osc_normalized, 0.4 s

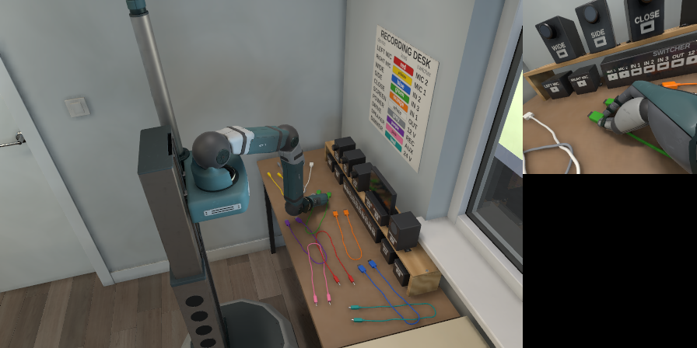R 505 337 10, 21 81 -55, 97 -25 1, 0, tips 19 39 125, 18 61 127, 7 44 70. Base. Camera 60 -997 1219, 11 79 -60, 97 -21 -9

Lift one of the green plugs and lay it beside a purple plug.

[0.000, 0.000, 0.000, 0.000, 0.000, 0.000, 1.00, 0.000, 0.000, 0.000, -0.001, -0.006, -0.004, 0.000, 0.000, -0.020, 0.000, 0.000, 0.000]
